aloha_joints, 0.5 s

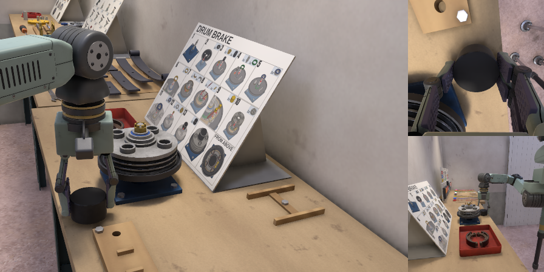R joints 82 102 -74 134 -70 93 133, 546 -73 37, 0 0 -100, -98 -17 0, 57. Torso joints 567. Base. Camera 672 -670 410, 9 92 -39, 100 -7 7
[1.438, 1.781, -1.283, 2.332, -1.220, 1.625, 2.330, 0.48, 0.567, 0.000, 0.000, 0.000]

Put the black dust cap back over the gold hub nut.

[1.341, 1.920, -1.097, 2.154, -1.012, 1.739, 2.342, 0.37, 0.567, 0.000, 0.000, 0.000]
